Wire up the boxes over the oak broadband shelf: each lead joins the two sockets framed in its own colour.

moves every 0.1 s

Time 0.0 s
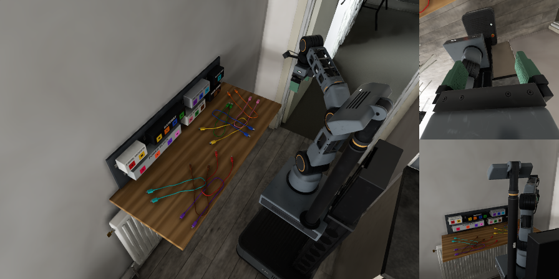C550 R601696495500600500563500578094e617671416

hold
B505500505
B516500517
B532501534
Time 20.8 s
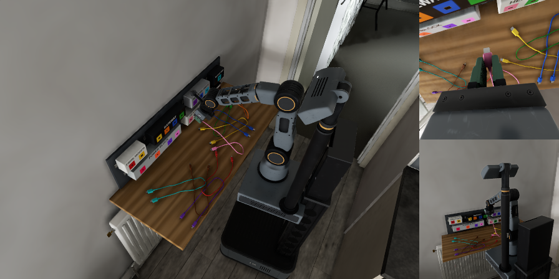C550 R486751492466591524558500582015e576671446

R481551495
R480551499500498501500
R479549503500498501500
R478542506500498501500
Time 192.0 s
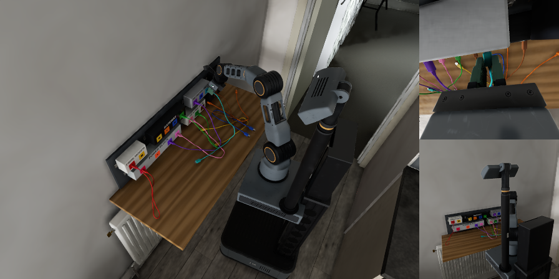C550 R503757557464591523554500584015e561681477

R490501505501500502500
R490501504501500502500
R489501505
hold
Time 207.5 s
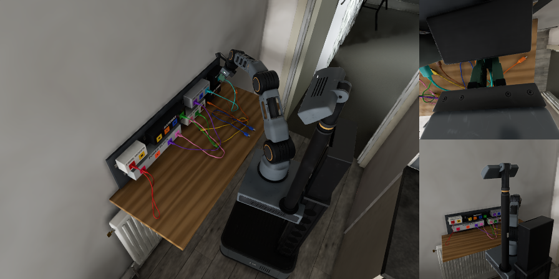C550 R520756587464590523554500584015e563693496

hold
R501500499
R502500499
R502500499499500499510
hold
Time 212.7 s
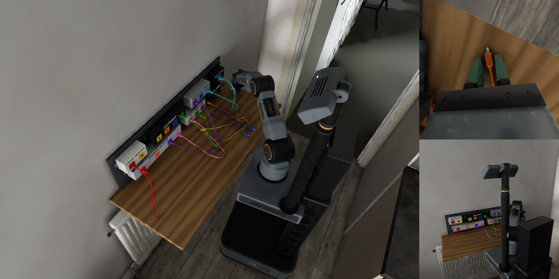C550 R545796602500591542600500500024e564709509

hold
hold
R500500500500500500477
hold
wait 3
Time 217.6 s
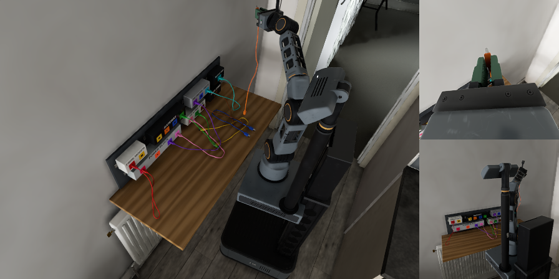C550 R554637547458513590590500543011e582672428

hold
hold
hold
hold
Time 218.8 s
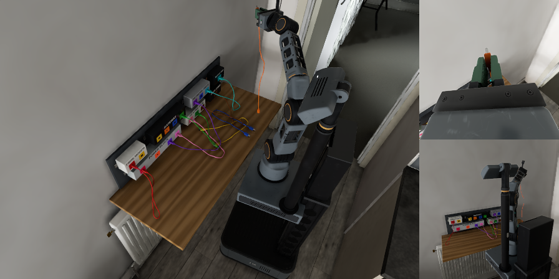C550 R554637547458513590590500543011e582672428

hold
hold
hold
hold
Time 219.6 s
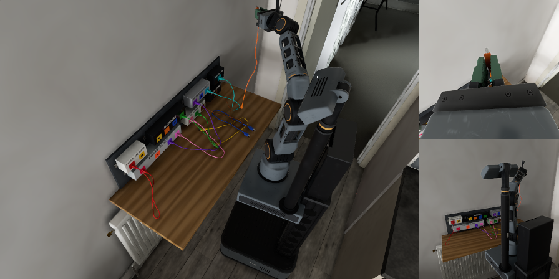C550 R554637547458513590590500543011e582672428

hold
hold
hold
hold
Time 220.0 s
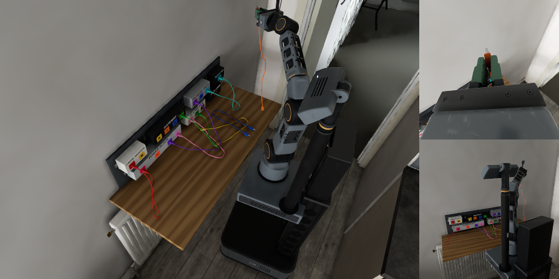C550 R554637547458513590590500543011e582672428

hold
R494497490500498500500
R488493478500496500500
R481491465500494500500
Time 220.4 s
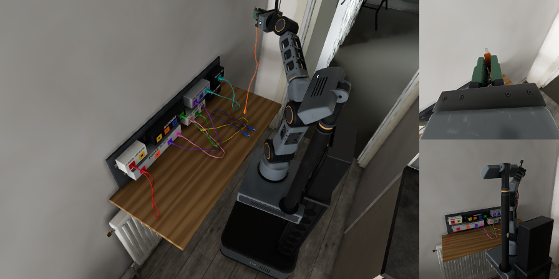C550 R550636541455512588589500546011e583673425

R477493458500492500500
R473496454500491500500
R472498453500491500500
R480499467499493500500
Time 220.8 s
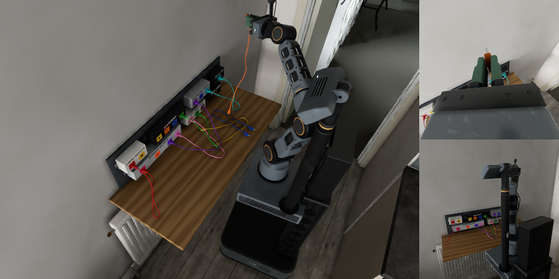C550 R539634522444512582583500556011e590676416

R491500486
hold
R499501501
hold
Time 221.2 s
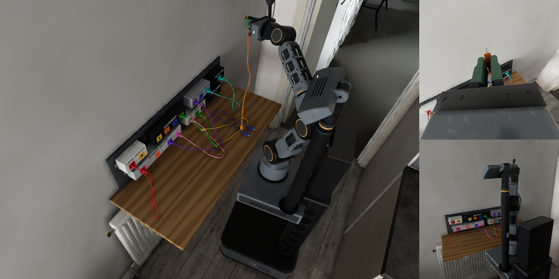C550 R538634521443513581582500557011e592677415

hold
hold
hold
hold
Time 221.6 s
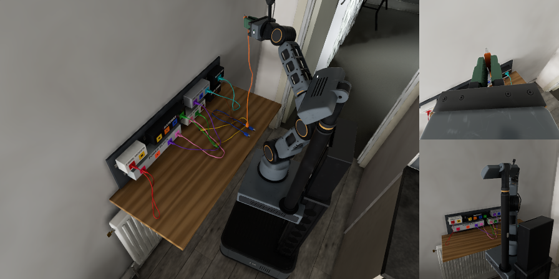C550 R538634521443513581582500557011e592677415

hold
hold
hold
hold
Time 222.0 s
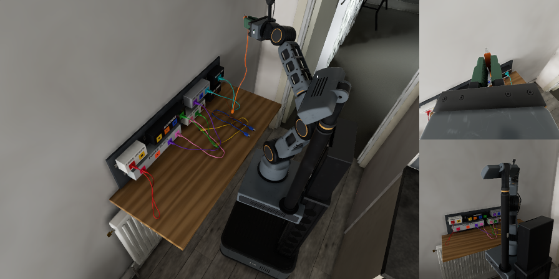C550 R538634521443513581582500557011e592677415

hold
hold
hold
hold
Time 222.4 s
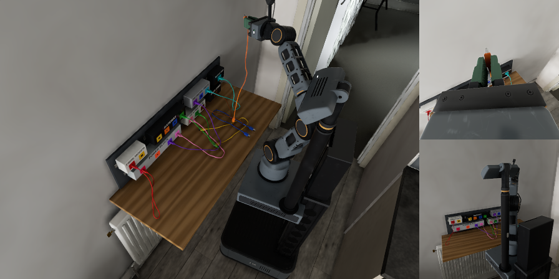C550 R538634521443513581582500557011e592677415

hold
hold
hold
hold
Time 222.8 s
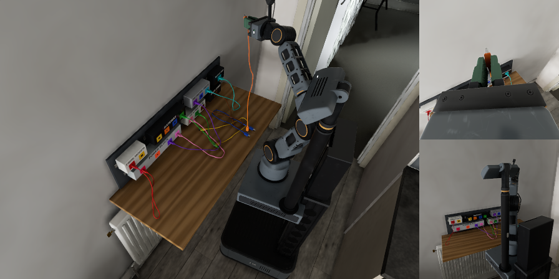C550 R538634521443513581582500557011e592677415

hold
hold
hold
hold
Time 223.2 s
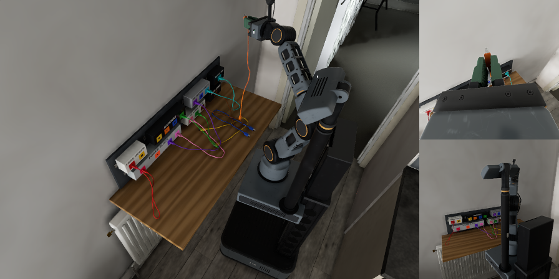C550 R538634521443513581582500557011e592677415

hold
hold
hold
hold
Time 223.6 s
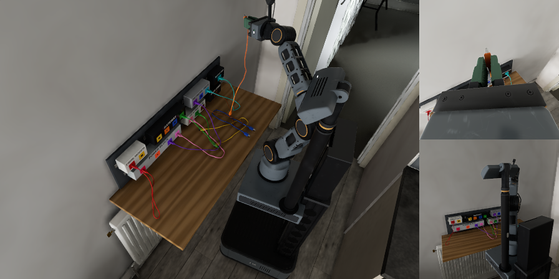C550 R538634521443513581582500557011e592677415

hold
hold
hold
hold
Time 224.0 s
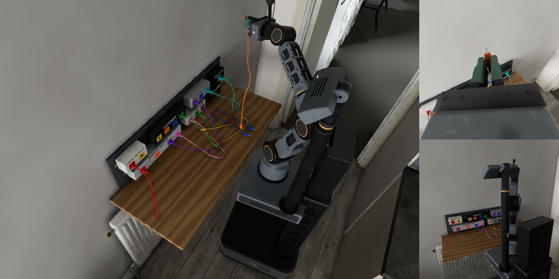C550 R538634521443513581582500557011e592677415

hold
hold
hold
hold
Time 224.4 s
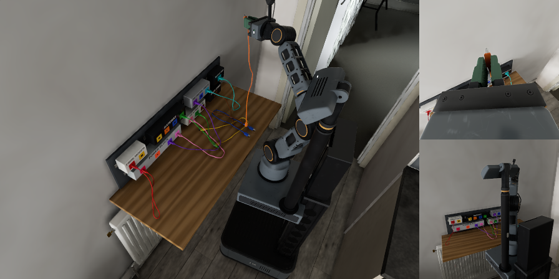C550 R538634521443513581582500557011e592677415

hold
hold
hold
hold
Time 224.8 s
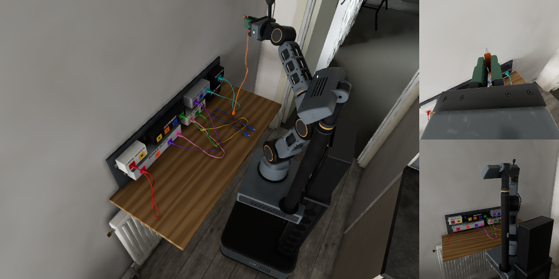C550 R538634521443513581582500557011e592677415

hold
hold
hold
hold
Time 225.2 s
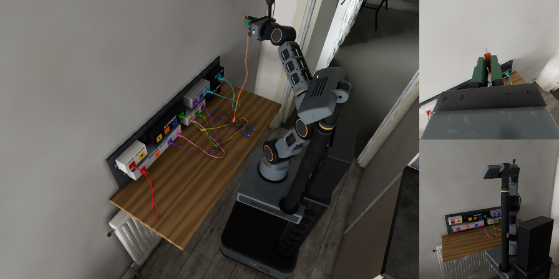C550 R538634521443513581582500557011e592677415

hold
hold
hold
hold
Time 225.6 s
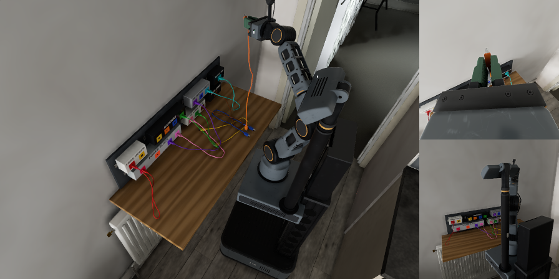C550 R538634521443513581582500557011e592677415

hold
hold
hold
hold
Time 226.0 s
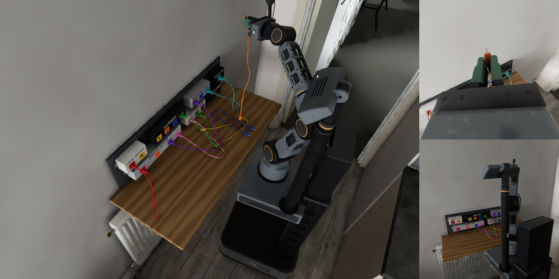C550 R538634521443513581582500557011e592677415

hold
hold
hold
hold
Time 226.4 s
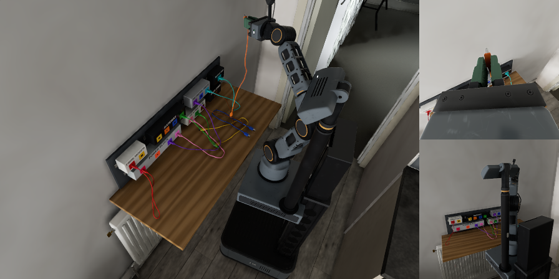C550 R538634521443513581582500557011e592677415

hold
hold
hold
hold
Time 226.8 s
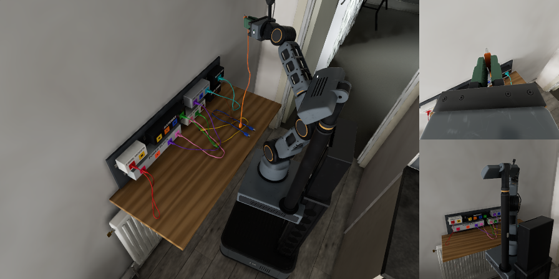C550 R538634521443513581582500557011e592677415

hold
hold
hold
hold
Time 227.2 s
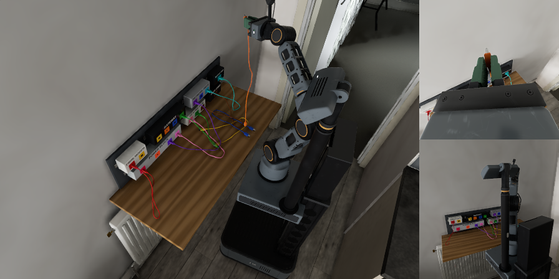C550 R538634521443513581582500557011e592677415

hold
R498499500
R487497497501498500500
R474494493500495500500
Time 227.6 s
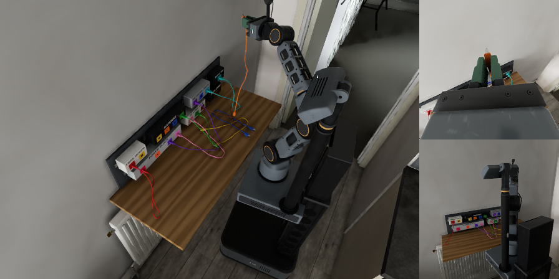C550 R535634520442513580581500559011e593677416

R461491489500492500500
R453489486500491500500
R448489482500490500500
R448490477500489501500
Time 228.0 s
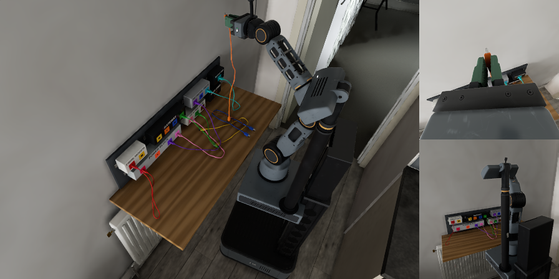C550 R515629514432513572573500569011e596674427

R451492470500489501500
R454494463500488500500
R458495458500488500500
R462497456500488500500
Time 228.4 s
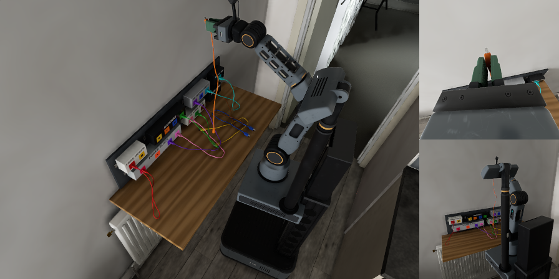C550 R496627498421513560561500579011e596672436

R468499457500487500500
R473500458500486500500
R475502455500486501500
R474504451500488501500
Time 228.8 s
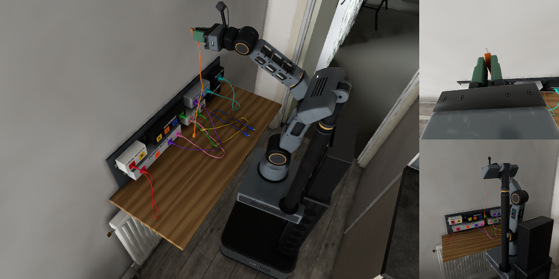C550 R485627480412512545545500589011e595672440

R475506448500491500500
R477508447500494500500
R481511448
R484513448500498500500
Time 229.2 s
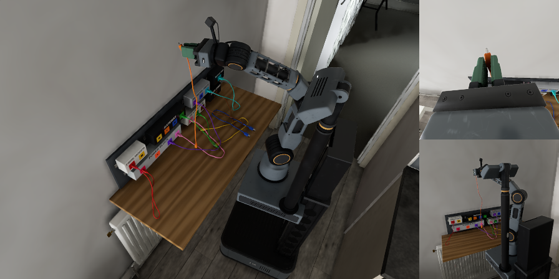C550 R476631458409512539539500592011e593671445

R486514450500497500500
R488516452500496500500
R490520455500496500500
R491526459499497499500
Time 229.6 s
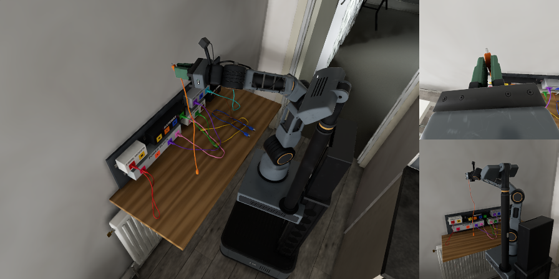C550 R472637440407512535535500594011e589671447

R491538469497500494500
R493549480496503489500
R495556494495505485500
R496559505493506484500
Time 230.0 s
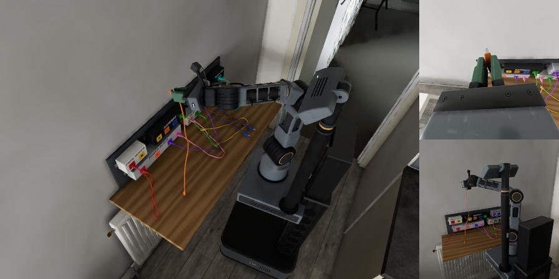C550 R469659431412529537539500592011e586671447

R497559515493506484500
R499557520493506485500
R500554524493506485500
R501552526493506486500
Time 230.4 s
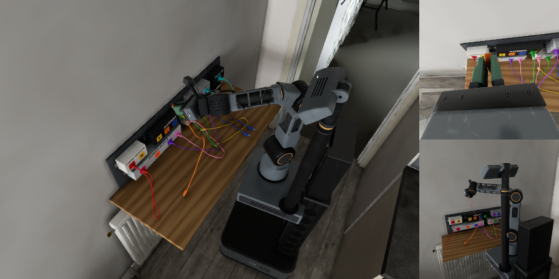C550 R468682440424551540547500588011e586671446

R501547525493504487500
R501542523494502489500
R501543524494502489500
R501548527493504487500
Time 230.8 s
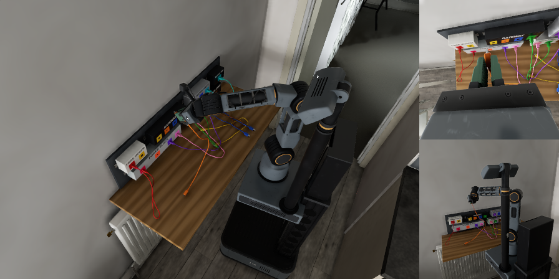C550 R469699449433564538550500587011e586671445

R500551529492505487500
R500551528492506487500
R500551528492506487500
R499551527492506487500
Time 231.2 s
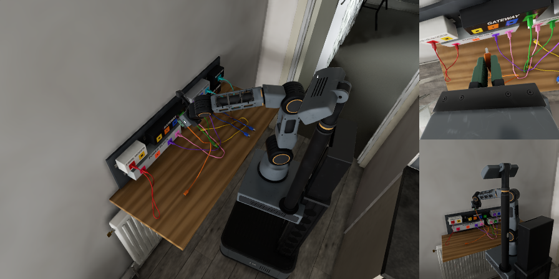C550 R469723462452581534557500582011e579670444

R498551527491505488500
R497550525491505488500
R495546522494502491500
R492542518497498495500
